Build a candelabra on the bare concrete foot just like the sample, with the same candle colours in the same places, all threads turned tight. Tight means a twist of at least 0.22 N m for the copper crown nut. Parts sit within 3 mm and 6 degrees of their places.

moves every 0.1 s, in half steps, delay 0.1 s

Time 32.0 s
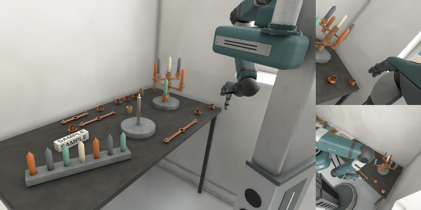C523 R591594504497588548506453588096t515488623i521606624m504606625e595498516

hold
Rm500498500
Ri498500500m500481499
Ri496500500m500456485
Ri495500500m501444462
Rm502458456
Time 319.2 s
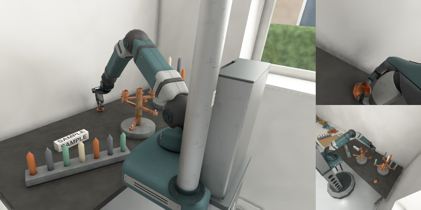C523 R422634544500600500444500583011t515529624i516567625m507544567e481528464

R502432436500494500500m500500497
R503430419500492500500
R503432411499492499500
R502432409499490499500m500501499
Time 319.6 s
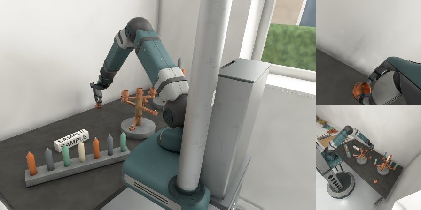C523 R423622532500600501440499580011t515529624i516567625m507544564e484515455

R502432409499490499500
R501434408499490499500
R501434408499490499500
R501432408499488499500
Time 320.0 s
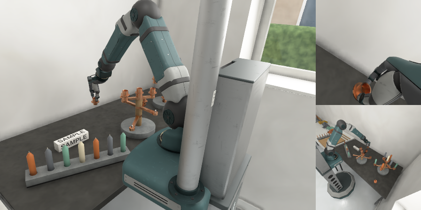C523 R423608513500600501435499576011t515529624i516567625m507544563e490502441

R501432408499488499500
R502432407500488500500
R501432405500486500500
R499432406499486499500
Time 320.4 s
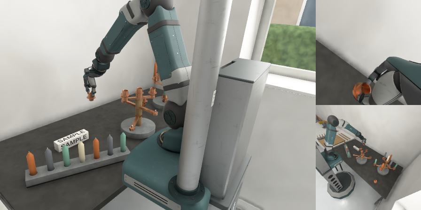C523 R424595494500600501428499570011t515529624i516567625m507544563e499492425

R500436411497486500500
R500440416497486500500
R500446425499488499500
R499456439499488499500
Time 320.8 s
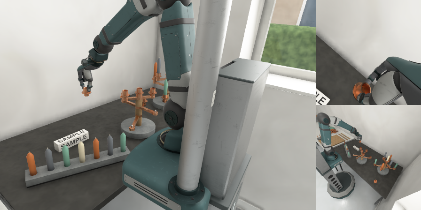C523 R425581476500600501422499562011t515529624i516567625m507544563e511487412

R496474463
R497490484
hold
hold
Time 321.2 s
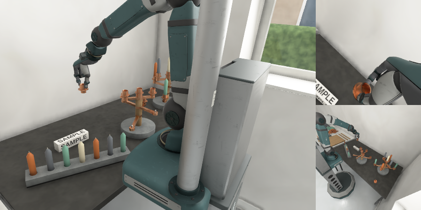C523 R425575468500600500418500558011t515529624i516567625m507544563e516486408

hold
hold
hold
R499500499
hold
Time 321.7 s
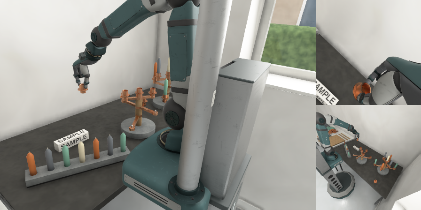C523 R424575468500600500418500558011t515529624i516567625m507544563e516486408

R500500500500500500500
hold
hold
B497500497
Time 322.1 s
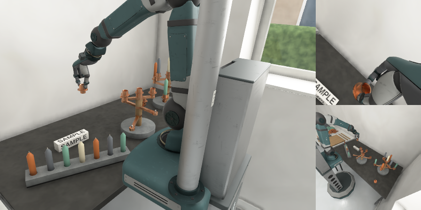C523 R424576468500600500418500558011t515529624i516567625m507544563e516486408

B487500490
B473501478
R504496499 B459501466
B448502458
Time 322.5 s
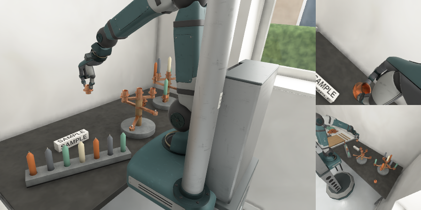C523 R433576468500600500421500561011t515529624i516567625m507544563e520486405

B441503453
R501498499 B438503449
R503498500 B438503451
B441503454
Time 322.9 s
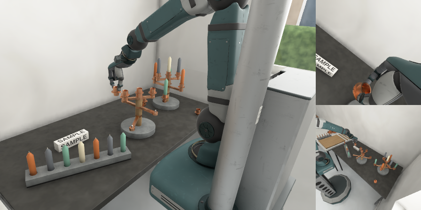C523 R460576467500600500429500570011t515529624i516567625m507544563e540486393

B448502459
B458502469
B471501478
R496502501 B485501489
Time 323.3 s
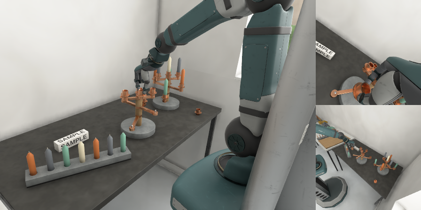C523 R490575462500600500439500579011t515529624i516567625m507544563e558486379

hold
hold
hold
hold
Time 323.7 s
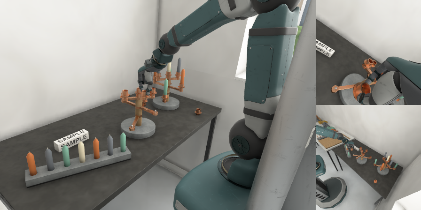C523 R491576461500600500439500579011t515529624i516567625m507544563e561486376

hold
hold
R484530503500498500500 B500500500
R469560504500494500500
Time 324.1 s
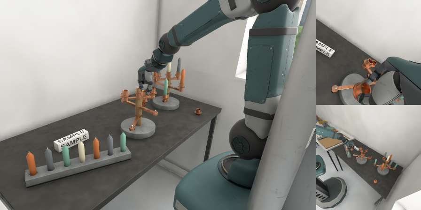C523 R491576461500600500439500579011t515529624i516567625m507544563e561486376

R457584506500494500500
R454588506500494500500
R457582506500494500500
R461570505501494501500
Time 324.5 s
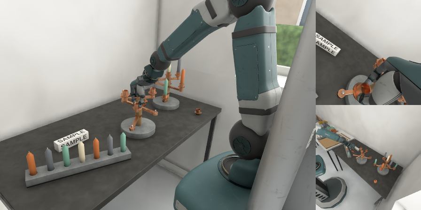C523 R483593462500600499435501576011t515529624i516567625m507544563e552489387

R469556504501496501500
R477542502501496501500
R487524501
hold
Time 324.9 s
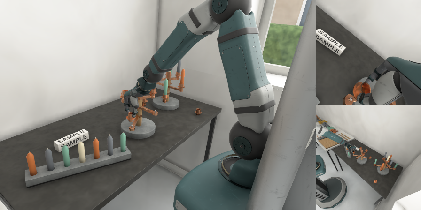C523 R477604463500600500433500574011t515529624i516567625m507544563e543493395

hold
hold
R500500500
R503502497
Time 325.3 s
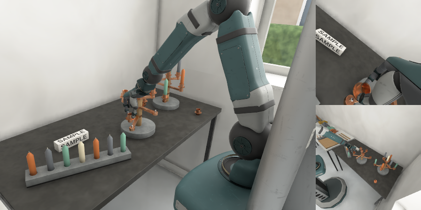C523 R476605463500600500433500574011t515529624i516567625m507544563e542493396

R506506495
R509506495
R507508496
R507508496
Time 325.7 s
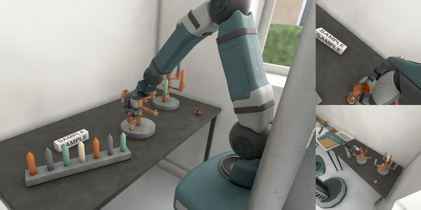C523 R478606462500600500433500574011t515529624i516567625m507544563e543493395

R507508496
R504508499
R503510500
R500512500
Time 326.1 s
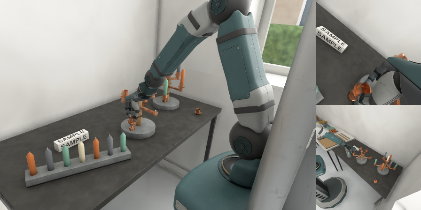C523 R479608462500600500433500574011t515529624i516567625m507544563e542493396

R501512499
R501512499
R503512500500502500500
hold
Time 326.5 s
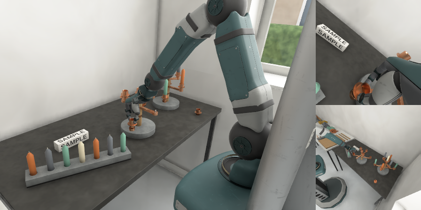C523 R479610462500600500433500574011t515529624i516567625m507544563e541494397

hold
Rt502511497
Rt501505499i500496499
R500498500t500499500i500501500
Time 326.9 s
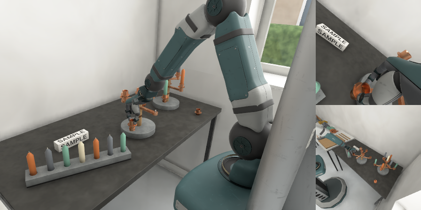C523 R479611462500600500434500575012t516529624i516567625m507544563e541494397

R500496500t499497500i500503500
R500494500500500500500t499495500i500504500
R503490503t499491500i500507500m500499504
R512472513500504500500i500505500m500499506
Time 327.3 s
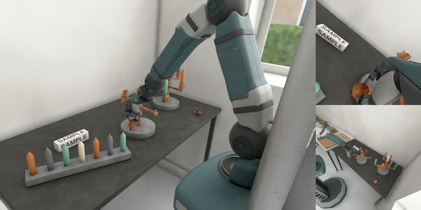C523 R479610462500600500434500575017t516525624i516570625m507544563e541494397

R528452528500508500500m499500507
R551448545500516500500t500498500m499500506
R572458559499522499500m500500505
R586474565499524499500m500500504
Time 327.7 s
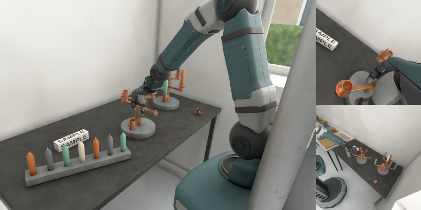C523 R486601468500600500440500580025t515519624i516575625m506544571e546492394

R594484563500524500500
R599492559501524499500
R602496556500526500500
R603500558500526500500
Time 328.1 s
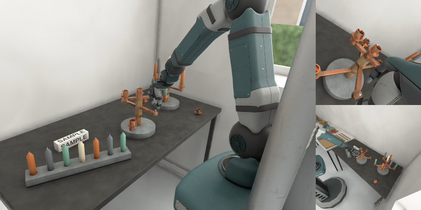C523 R505598481500600500455500589025t515519624i516575625m506544574e552491395

R602500559501524499500
R599502565501524499500
R594502572500522500500
R586500581500522500500
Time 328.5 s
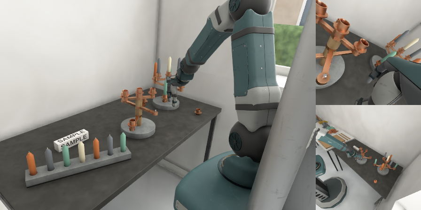C523 R522598491499600500470500595026t515519624i516575625m506544574e556491399

R578500586501518499500
R572502592501516499500
R567502593500516500500
R564500595500514500500
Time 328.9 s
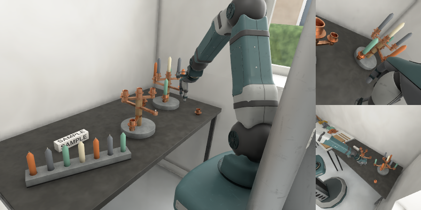C523 R540598511500600500485500599026t515519624i516575625m506544574e559496409

R564500595501512499500
R563504594501512499500
R562512592501512499500
R560528588503510500500
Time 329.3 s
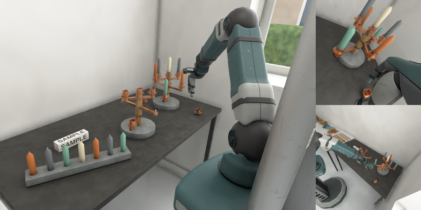C523 R553599531500600499495501600026t515519624i516575625m506544574e562504423

R559546581503510500500
R553566568501510499500
R547580555501508499500
R537584542501506499500
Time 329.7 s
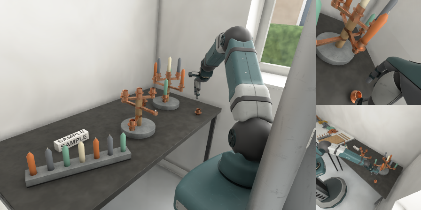C523 R564610547500600499502501600026t515519624i516575625m506544574e566518437

R531578531503504500500
R526566525503504500500
R520552519
R512530511
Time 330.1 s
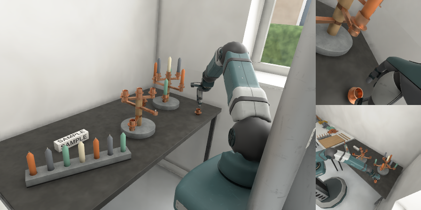C523 R571625553500600500505500600026t515519624i516575625m506544574e569531445

R504510502500500500500
hold
hold
R497518500
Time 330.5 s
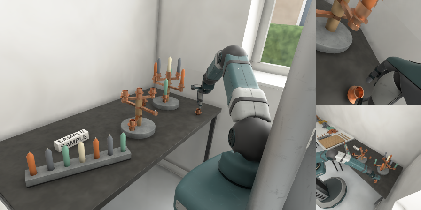C523 R572627554500600500505500600026t515519624i516575625m506544574e570534447

R497536500
R497540500
R500528500
R499516499
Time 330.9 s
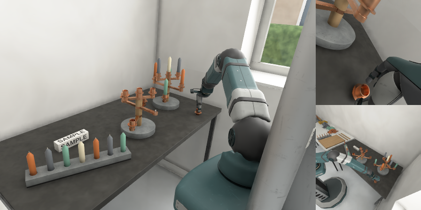C523 R571634554500600500505500600026t515519624i516575625m506544574e570537448

hold
R500500500
Rt500505500i500496500
hold
Rt500505500i500496500
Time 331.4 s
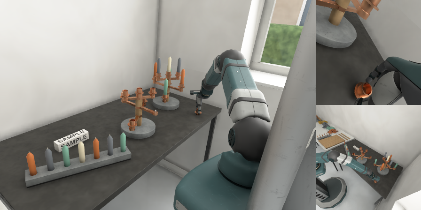C523 R571635554500600500505500600024t515519624i516574625m506544574e570538449

Rt500504500i500496500
Rt499504500i499496500
Rt499504500i499496500
Rt500504500i500501500
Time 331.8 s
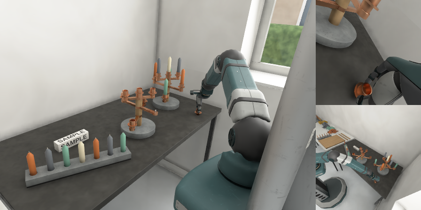C523 R571635554500600500505500600016t515525624i516569625m506544574e570538449

Rt500505500i500502500
Rt500502499i500497499
Rt501505498i501492498m500500499
Rt501508497i501488497m500500497
Rt501509498i501490498
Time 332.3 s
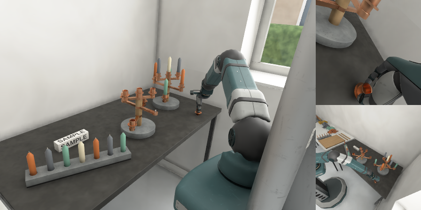C523 R571635554500600500505500600012t515529624i515568625m506544574e570538449

Rt501510498m500500497
Rm500500497
Ri501491498m500500497
Ri501490498m500500497
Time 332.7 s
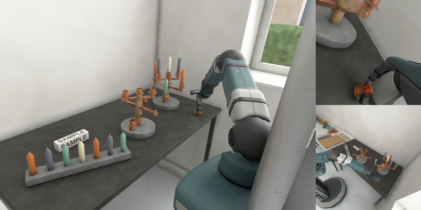C523 R571635554500600500505500600011t515529624i515567625m506544570e570538449

Rm500500497
R499494499m500500497
R492470491500498500500m500500497
R483442481
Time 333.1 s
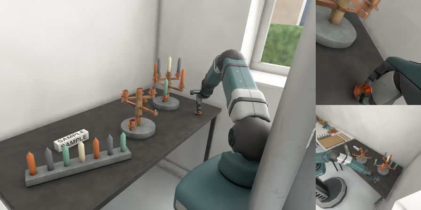C523 R571635554500600500505500600011t515529624i515567625m506544567e570538448

R471422467500496500500t501510497m500501498
R461414457500494500500
R457412452500492500500
R456414451500492500500
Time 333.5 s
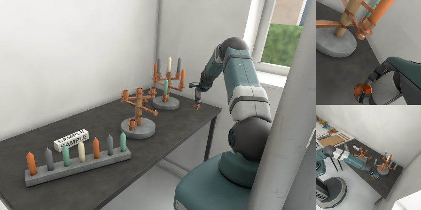C523 R567623549500600500503500600011t515529624i515567625m506544564e567525442

R453416451499492501500
R453418448497492500500
R449424444497490500500
R441436437499490501500
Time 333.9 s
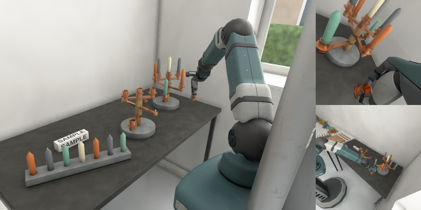C523 R556603537500600501496499600012t515530624i515567625m506545563e564510430

R434454430500488500500t500510497i502489497m500500499
R430468426500486500500
R428482423499486501500
R426494421497484500500
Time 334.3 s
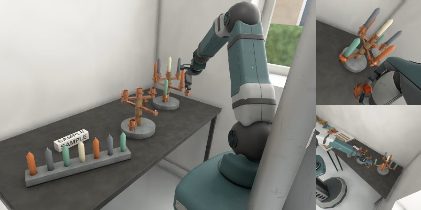C523 R544592523500600501488499599012t515529624i515567625m506545563e560500416

R425498422497482500500
R423500421499482501500
R425500420499482501500
R425500420499482501500
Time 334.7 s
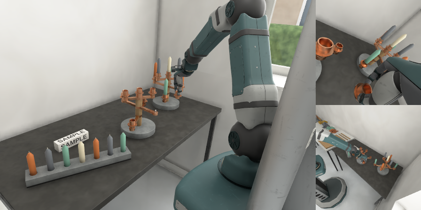C523 R531591509500600500478500597012t515529624i516567625m506545563e557494406

R428498423500482500500
R429498424500480500500
R436500431499482501500
R444500443499486501500
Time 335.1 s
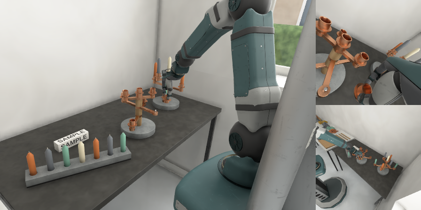C523 R514592491500600501463499593012t515529624i516567625m506545563e555491396

R453500454499488501500
R464500463500490500500
R478498479500494500500
R490498492
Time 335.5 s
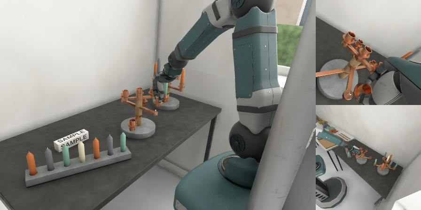C523 R505592481500600501454499589012t515529624i516567625m506545563e555489392

hold
hold
R499500499
R497504500499498499500
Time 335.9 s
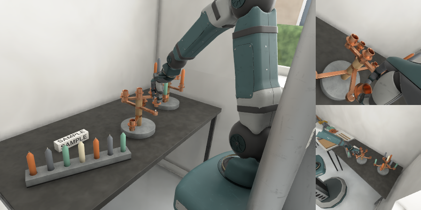C523 R504592480500600500454500589012t515529624i516567625m506545563e554489391

R497508500500496497500
R497510503501494499500
R497510500503496497500
R497510500501496499500
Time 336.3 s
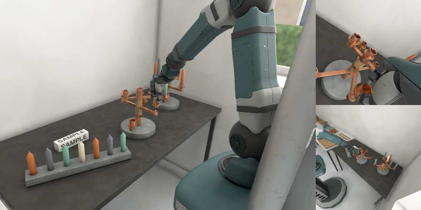C523 R503593480501600501452500588012t515529624i516567625m506545563e554490392

R497512500500496497500
R499512501500496497500
R499510501
R500510500
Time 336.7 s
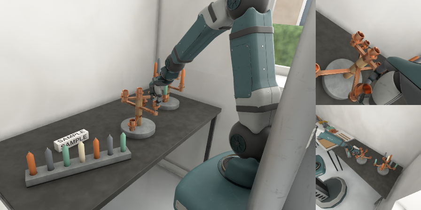C523 R503595480503600501449500586012t515529624i516567625m506545563e553490394

R500510500
R500512500
R501512501
R503512500
